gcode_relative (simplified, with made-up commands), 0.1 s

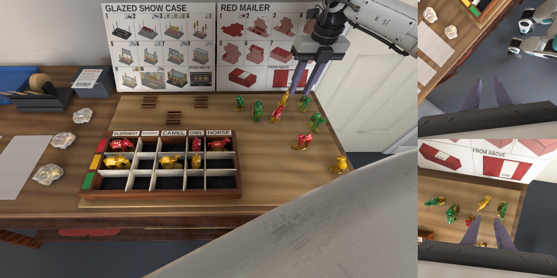R 477 -516 107, 0 1 -100, -42 -91 -1, 37. L 328 381 241, 0 0 -100, -88 -47 0, 32. Base. Head -25 53. Camera 137 -32 518, 55 -26 -79, -42 -91 0

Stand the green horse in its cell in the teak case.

T1 G91 G1 X0.5 Y-16.6 Z-2.5 A0.0 B0.0 C-2.5 S37.0
